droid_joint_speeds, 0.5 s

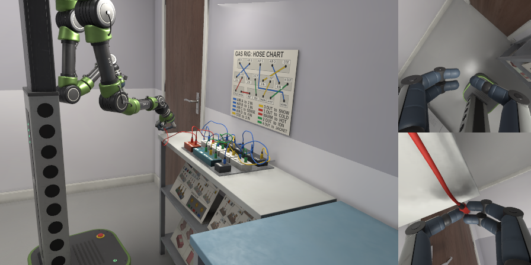R joints -30 8 80 -18 -45 -97, 560 96 886, 19 60 -78, -87 47 14, 1, tips 0 -11 129, 12 12 131, -12 4 128. L joints 26 -14 140 27 -110 100, 359 342 1057, 11 33 -94, 48 -84 -24, 16, tips 0 17 130, 12 -16 131, -12 -16 130. Torso joints 743. Base. Camera -287 -1556 1334, 54 81 -24, 84 -55 3

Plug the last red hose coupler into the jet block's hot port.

[0.03, -0.03, 0.17, 0.07, -0.13, -0.04, 1.00, 0.000, 0.000, 0.000, 0.000, 0.000, 0.000, 0.000, 0.000, 0.000, 0.00, 0.00, 0.00, 0.00, 0.00, 0.00, 0.87, 0.000, 0.000, 0.000, 0.000, 0.000, 0.000, 0.000, 0.000, 0.000, 0.000, 0.000, 0.000, 0.000]
